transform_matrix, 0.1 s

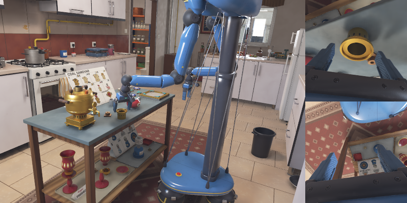R 208 -188 801, 5 0 -100, 0 100 0, 94. L 419 424 819, 30 -16 -94, 46 89 -1, 94. Base. Camera -482 1566 1330, 48 -82 -30, -86 -52 5
right matrix: -0.999 0.001 0.053 0.208 0.001 1.000 -0.002 -0.188 -0.053 -0.002 -0.999 0.801; gripper: 0.094
left matrix: -0.839 0.456 0.299 0.419 0.427 0.890 -0.160 0.424 -0.339 -0.007 -0.941 0.819; gripper: 0.094
base: 0.000 0.000 0.000

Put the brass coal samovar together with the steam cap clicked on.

right matrix: -0.999 0.001 0.055 0.208 0.000 1.000 -0.004 -0.188 -0.055 -0.004 -0.998 0.801
left matrix: -0.838 0.455 0.300 0.420 0.427 0.890 -0.158 0.424 -0.339 -0.005 -0.941 0.805
